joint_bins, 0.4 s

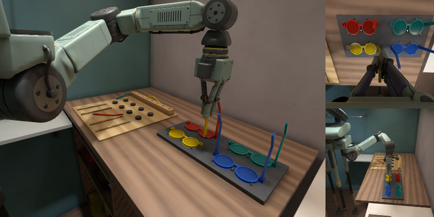R joints -39 112 79 114 66 91 -75, 618 -160 949, 0 0 -100, -4 -100 0, 4. Torso joints 619. Base. Camera 207 -403 1135, 64 67 -37, 73 -68 3

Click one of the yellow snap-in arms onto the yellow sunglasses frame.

128 127 131 130 130 126 127 0 128 128 128 128
